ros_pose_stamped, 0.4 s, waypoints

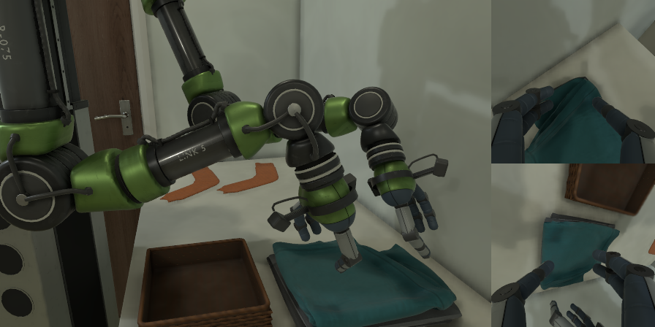R 451 -130 178, 6 47 -88, -58 73 35, 56, tips 0 -37 145, 12 37 147, -12 37 147. L 629 -39 157, 50 1 -87, -32 -93 -19, 57, tips 0 37 146, 12 -37 147, -12 -37 147. Base. Camera 401 -654 469, -13 95 -28, 99 13 -3
right_pose: {position: {x: 0.4507, y: -0.1296, z: 0.1784}, orientation: {x: -0.289, y: 0.926, z: 0.222, w: 0.099}}
right_gripper: {position: 0.0565}
right_thumb: {thumb_x: 0.0000, thumb_y: -0.0370, thumb_z: 0.1454}
right_index: {index_x: 0.0115, index_y: 0.0365, index_z: 0.1466}
right_middle: {middle_x: -0.0115, middle_y: 0.0366, middle_z: 0.1467}
left_pose: {position: {x: 0.6286, y: -0.0386, z: 0.1567}, orientation: {x: -0.949, y: 0.182, z: -0.251, w: 0.051}}
left_gripper: {position: 0.0570}
left_thumb: {thumb_x: 0.0000, thumb_y: 0.0373, thumb_z: 0.1455}
left_index: {index_x: 0.0115, index_y: -0.0368, index_z: 0.1469}
left_middle: {middle_x: -0.0115, middle_y: -0.0370, middle_z: 0.1467}
base: {forward: 0.0000, left: 0.0000, turn_left: 0.000}

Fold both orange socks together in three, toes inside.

right_pose: {position: {x: 0.4448, y: -0.1145, z: 0.1824}, orientation: {x: -0.335, y: 0.915, z: 0.194, w: 0.115}}
right_gripper: {position: 0.0543}
right_thumb: {thumb_x: 0.0000, thumb_y: -0.0359, thumb_z: 0.1459}
right_index: {index_x: 0.0115, index_y: 0.0348, index_z: 0.1466}
right_middle: {middle_x: -0.0115, middle_y: 0.0353, middle_z: 0.1467}
left_pose: {position: {x: 0.6256, y: -0.0121, z: 0.1573}, orientation: {x: -0.909, y: 0.310, z: -0.274, w: 0.048}}
left_gripper: {position: 0.0510}
left_thumb: {thumb_x: 0.0000, thumb_y: 0.0349, thumb_z: 0.1450}
left_index: {index_x: 0.0115, index_y: -0.0347, index_z: 0.1464}
left_middle: {middle_x: -0.0115, middle_y: -0.0349, middle_z: 0.1462}
base: {forward: 0.0002, left: 0.0000, turn_left: 0.000}
